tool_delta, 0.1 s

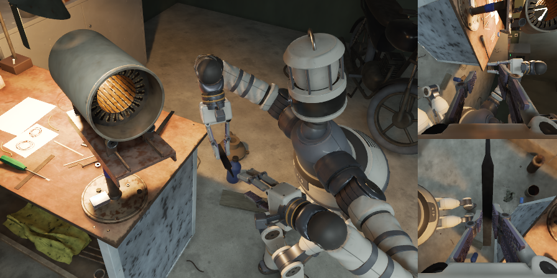R 66 695 738, 19 92 -35, -97 13 -20, 19. L 125 629 546, -49 39 78, -19 -92 34, 45. Camera 885, 3 66 75, 100 -4 0

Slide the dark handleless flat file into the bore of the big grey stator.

R509496478499500500481 L498522491500500501500
